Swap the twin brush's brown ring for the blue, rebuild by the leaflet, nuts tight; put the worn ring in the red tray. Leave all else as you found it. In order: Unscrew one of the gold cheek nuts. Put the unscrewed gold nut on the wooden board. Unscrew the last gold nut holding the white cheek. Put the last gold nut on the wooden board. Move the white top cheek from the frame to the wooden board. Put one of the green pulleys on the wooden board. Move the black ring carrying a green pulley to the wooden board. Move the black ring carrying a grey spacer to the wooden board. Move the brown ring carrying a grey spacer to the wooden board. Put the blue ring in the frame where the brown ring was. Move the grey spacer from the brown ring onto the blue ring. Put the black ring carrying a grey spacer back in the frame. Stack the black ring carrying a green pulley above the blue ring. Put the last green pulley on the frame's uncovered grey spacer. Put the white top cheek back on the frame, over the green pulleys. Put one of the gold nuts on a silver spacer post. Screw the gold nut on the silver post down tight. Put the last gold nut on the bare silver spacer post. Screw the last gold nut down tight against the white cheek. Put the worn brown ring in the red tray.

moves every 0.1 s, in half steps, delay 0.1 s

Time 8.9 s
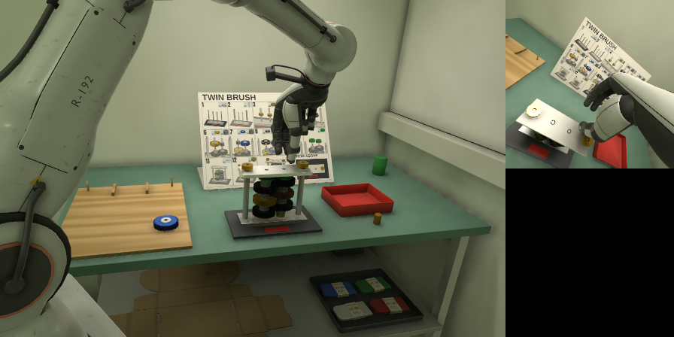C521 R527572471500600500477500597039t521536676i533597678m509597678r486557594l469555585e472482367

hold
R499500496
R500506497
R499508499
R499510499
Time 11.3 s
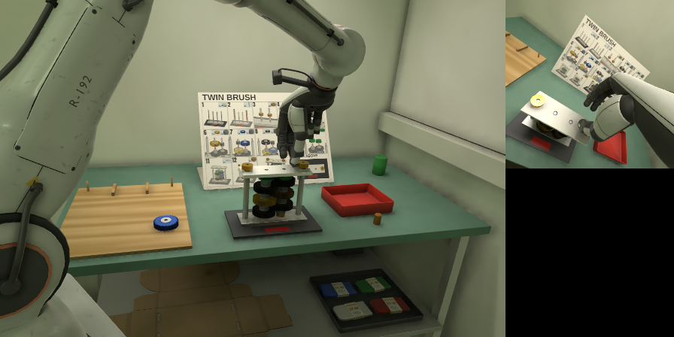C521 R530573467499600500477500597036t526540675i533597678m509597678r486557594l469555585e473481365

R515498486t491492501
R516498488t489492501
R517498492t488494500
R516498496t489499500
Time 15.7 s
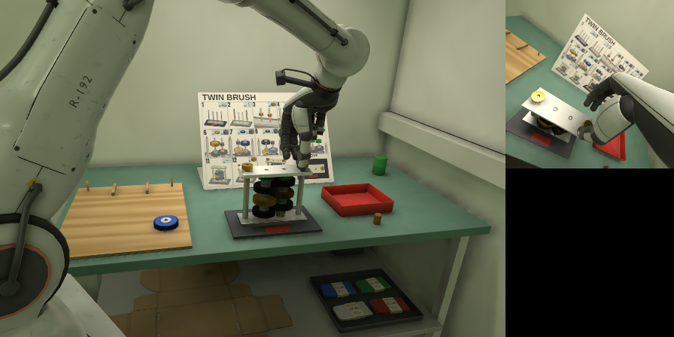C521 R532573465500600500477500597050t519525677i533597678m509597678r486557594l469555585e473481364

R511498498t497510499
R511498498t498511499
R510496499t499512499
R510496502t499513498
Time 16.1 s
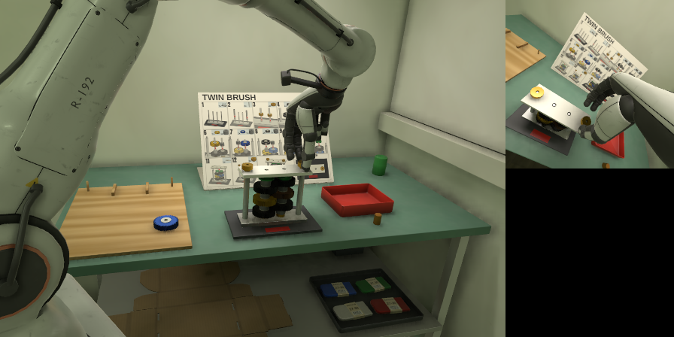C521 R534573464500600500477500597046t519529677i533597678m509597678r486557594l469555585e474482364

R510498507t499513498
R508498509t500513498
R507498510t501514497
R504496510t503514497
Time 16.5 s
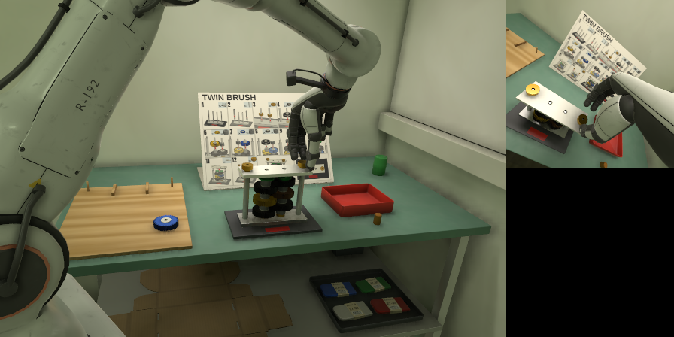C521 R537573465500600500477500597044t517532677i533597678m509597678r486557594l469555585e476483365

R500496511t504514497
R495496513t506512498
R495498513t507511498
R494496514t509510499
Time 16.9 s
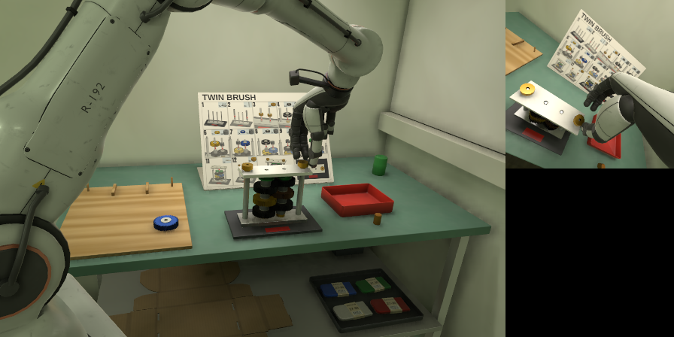C521 R538573467500600500476500597038t515537676i533597678m509597678r486557594l469555585e477484367

R491498514t510508499
R490498512t510504500
R490500510t510500501
R491500508t508495502
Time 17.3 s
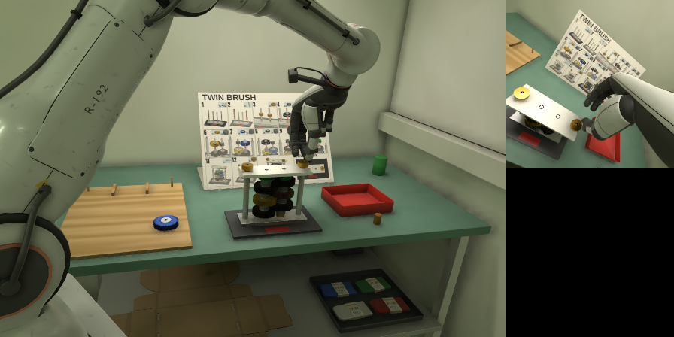C521 R538573470500600500476500597029t520547674i533597678m509597678r486557594l469555585e478486369

R491502508t508494502
R487502507t507493501
R484500504t507493501
R484500501t507492501
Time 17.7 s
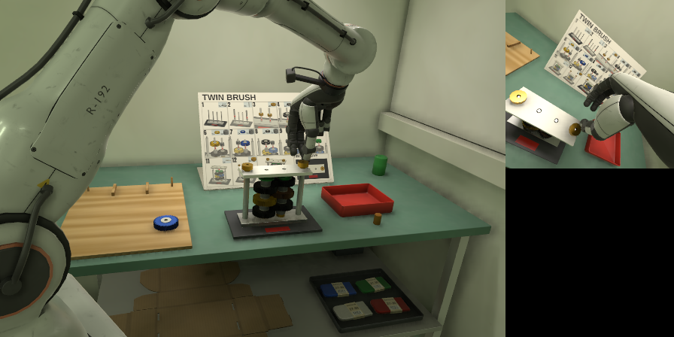C521 R536573472500600500476500597033t521543676i533597678m509597678r486557594l469555585e478486370

R486500500t506491502
R489500500t503489502
R489500500t501489502
R487502498t500490501
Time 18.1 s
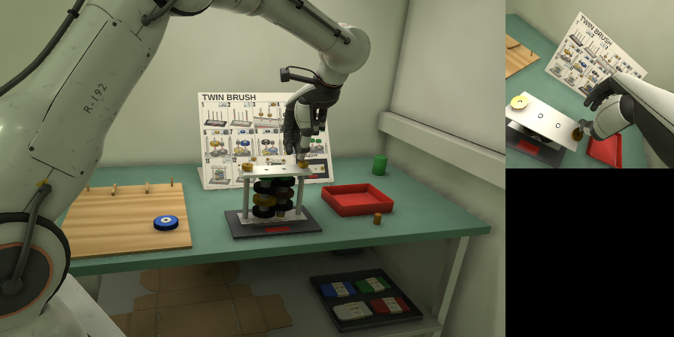C521 R534573473500600500477500597036t526539676i533597678m509597678r486557594l469555585e477485370

R489502494t499490501
R490500490t499491501
R491500487t498491501
R492500486t498491501
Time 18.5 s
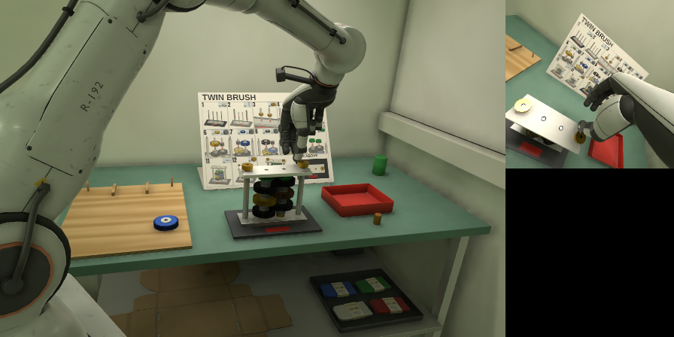C521 R532573473500600500477500597038t525537676i533597678m509597678r486557594l469555585e475484369

R493500484t498490501
R493500484t498489502
R495500483
R499500482t497487502
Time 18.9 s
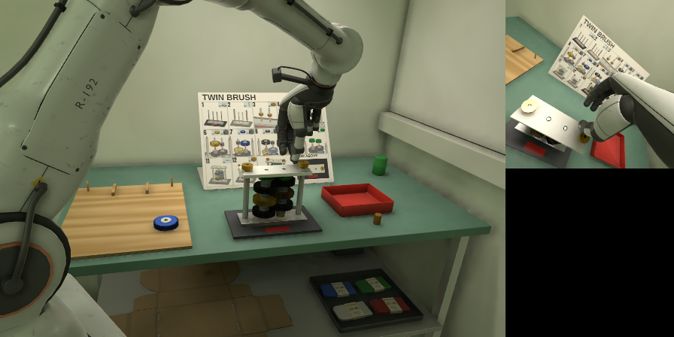C521 R530573471500600500477500597037t524538676i533597678m509597678r486557594l469555585e474483367

R505502482
R508500485t494491501
R508500485t492492500
R508500482t491493500
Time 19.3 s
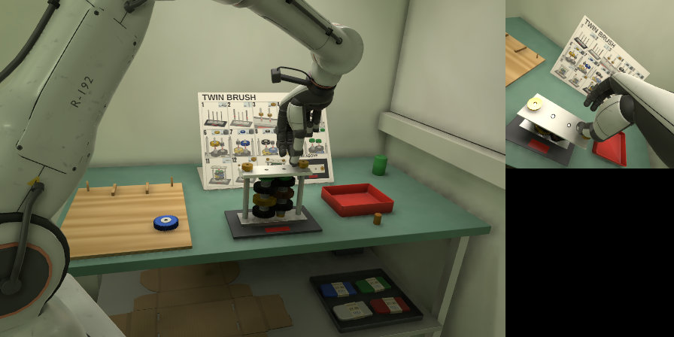C521 R529573469500600500477500597043t526532678i533597678m509597678r486557594l469555585e473482366

R510498485t490495500
R510496488t490499499
R512498489t491502499
R512498489t492506499
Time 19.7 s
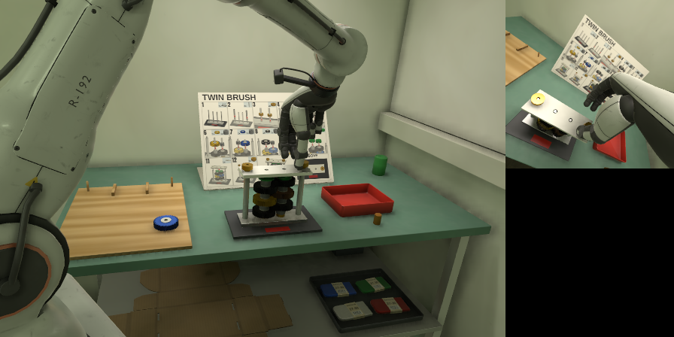C521 R531573466500600500477500597050t522526678i533597678m509597678r486557594l469555585e473481365

R512498492t493508499
R510496496t495510499
R511496498t497510498
R513496499t498512498
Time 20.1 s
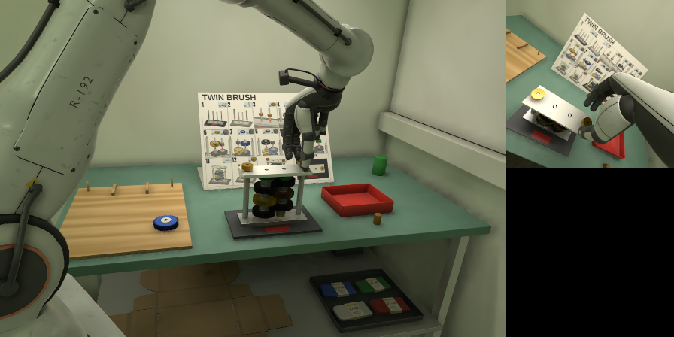C521 R533573464500600500477500597048t518528678i533597678m509597678r486557594l469555585e474481364

R511498500t499512498
R510496505t500512498
R507496507t501513498
R505498509t502513498
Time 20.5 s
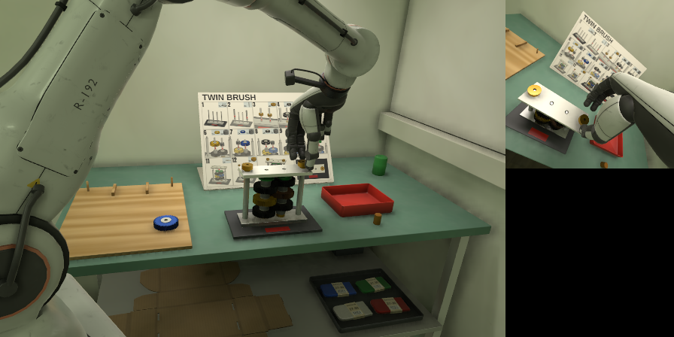C521 R536573465500600500477500597044t517531677i533597678m509597678r486557594l469555585e475482365

R505498509t504513498
R502496511t505513498
R498496513t506512498
R495498513t507511498
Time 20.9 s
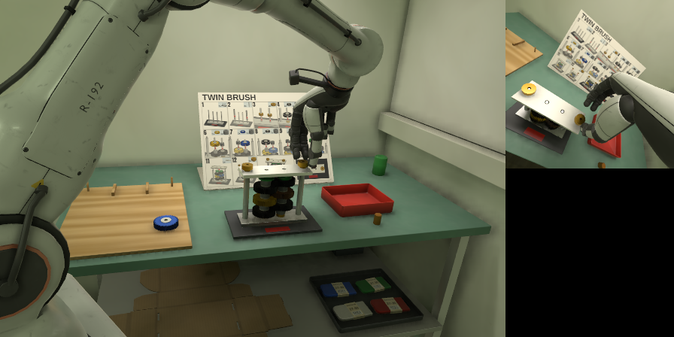C521 R538573466500600500477500597040t516535676i533597678m509597678r486557594l469555585e477484366

R494496514t508511498
R491496514t509510499
R490498512t509508499
R488498511t510504500
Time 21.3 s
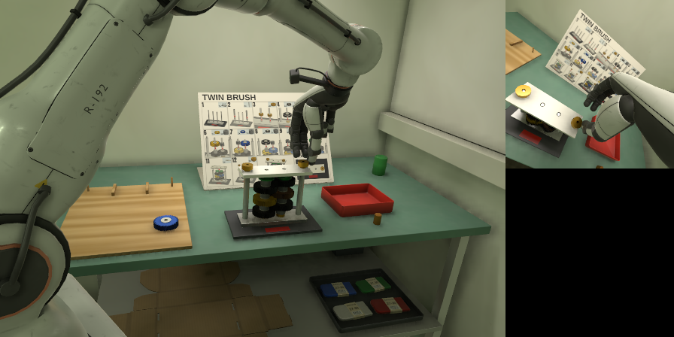C521 R538573469500600500476500597033t517543675i533597678m509597678r486557594l469555585e478485368

R491500508t508499501
R491500508t508496501
R490500510t508495501
R486500508t507494501
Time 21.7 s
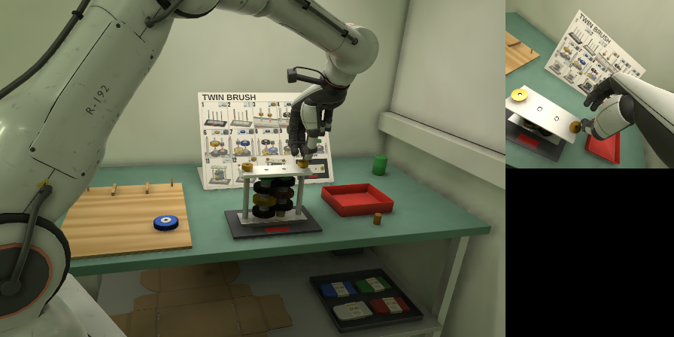C521 R537573471500600500476500597032t521543675i533597678m509597678r486557594l469555585e478486369

R486500505t507494501
R487500504t506493501
R489500502t504492502
R489500502t501492501
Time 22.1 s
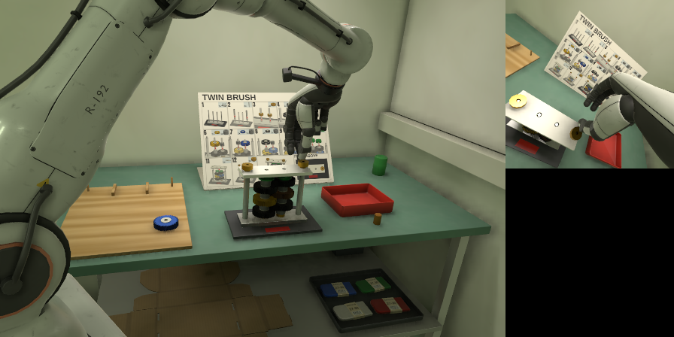C521 R535573474500600500476500597035t527540676i533597678m509597678r486557594l469555585e477486370

R489500502t499492501
R487500504t498493501
R490500504t497494501
Rt497496501
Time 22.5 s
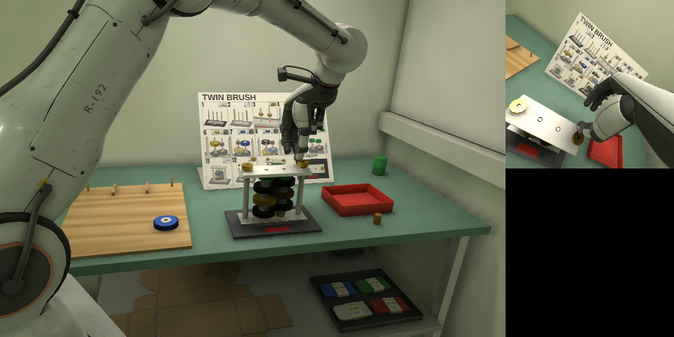C521 R533573475500600500477500597042t526534677i533597678m509597678r486557594l469555585e476486370

R499498499t497498500
Rt497500500
Rt497500500
R499498496t497501500
R497498491t498501500
R496498490t499501500
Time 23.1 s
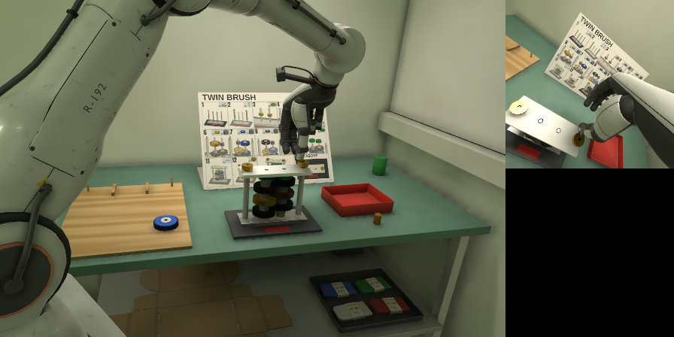C521 R532573475500600500477500597042t521534677i533597678m509597678r486557594l469555585e476485370

R495498489
R493498487t500499500
R493498484t501498500
R495500486
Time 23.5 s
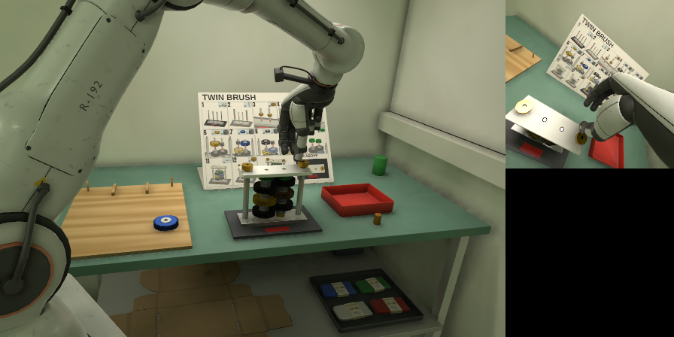C521 R531573473500600500477500597037t520538676i533597678m509597678r486557594l469555585e475484369

R495500486
R495500486t501494501
R498500483t501492501
R501500483t500490501
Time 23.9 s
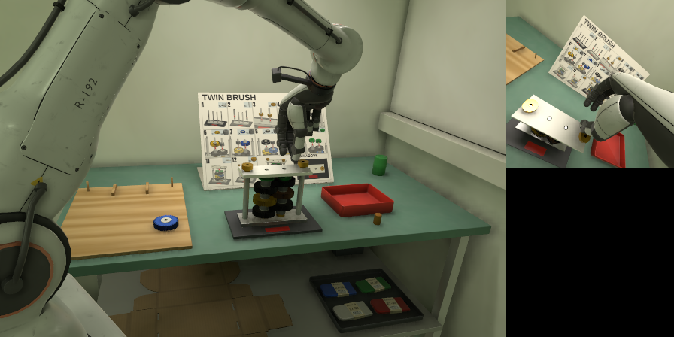C521 R530573471500600500477500597034t521541676i533597678m509597678r486557594l469555585e474483367

R503500483t500488502
R506498483t497488502
R506498483t495489502
R508500485t493490501
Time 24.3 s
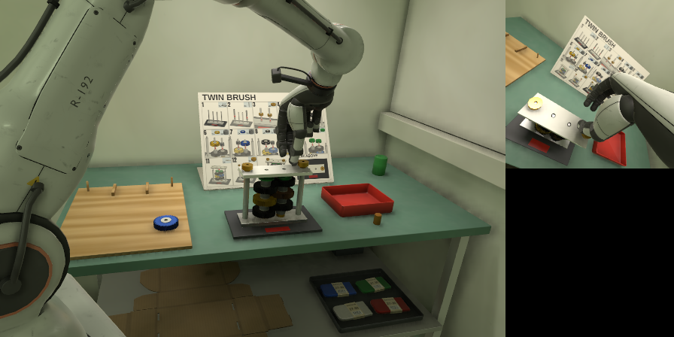C521 R530573468500600500477500597039t527537676i533597678m509597678r486557594l469555585e473482366

R510500488t492491501
R510498488t492495500
R510498488t492499500
R512496489t492502499
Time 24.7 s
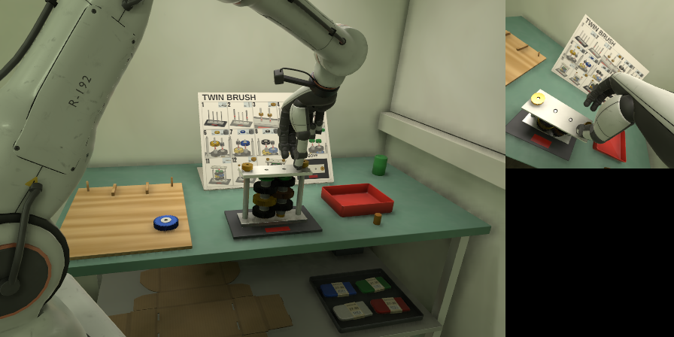C521 R531573466500600500477500597049t523527678i533597678m509597678r486557594l469555585e473481365

R510496493t494506499
R511496498t496508499
R511498498t498509499
R511498498t499510499
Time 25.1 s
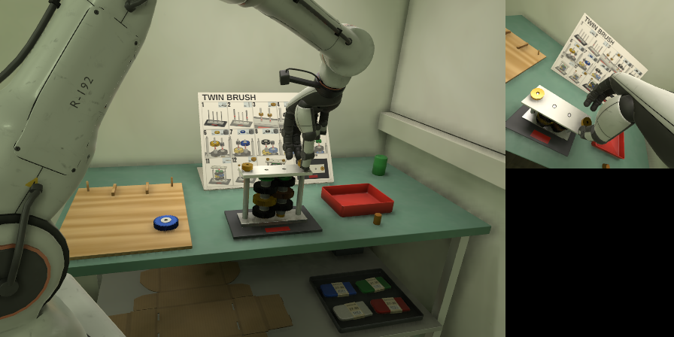C521 R534573464500600500477500597048t518528677i533597678m509597678r486557594l469555585e474481364

R510496502t500511498
R508496506t500511498
R508496509t501512498
R508496509t501513498
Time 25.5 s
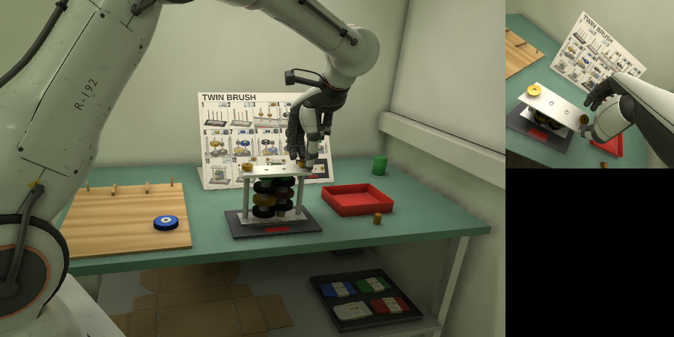C521 R536573465500600500477500597045t518530677i533597678m509597678r486557594l469555585e475483365

R504496510t502513498
R501496513t503513498
R497498514t505512498
R497498514t506512498
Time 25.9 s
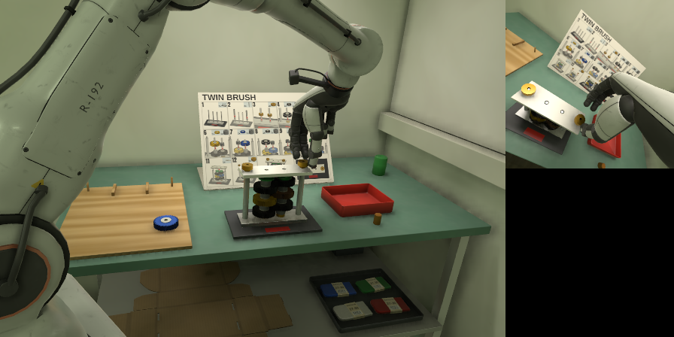C521 R538573466500600500477500597041t516534676i533597678m509597678r486557594l469555585e477484367

R494496514t508511498
R493496512
R490496512t509507499
R491498511t507501500
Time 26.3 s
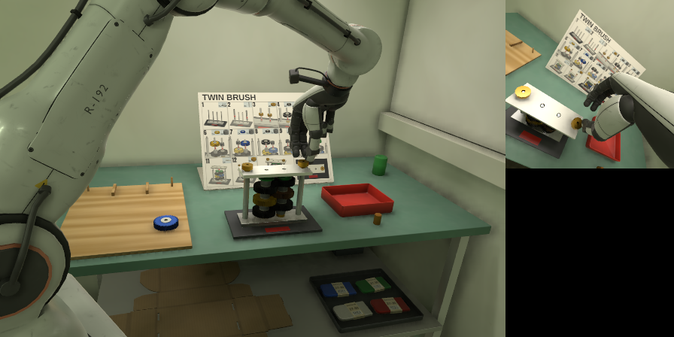C521 R538573469500600500476500597031t520545674i533597678m509597678r486557594l469555585e478485368

R491500508t507498501
R490500510t507497501
R488500508t507495501
R486500505t507495501
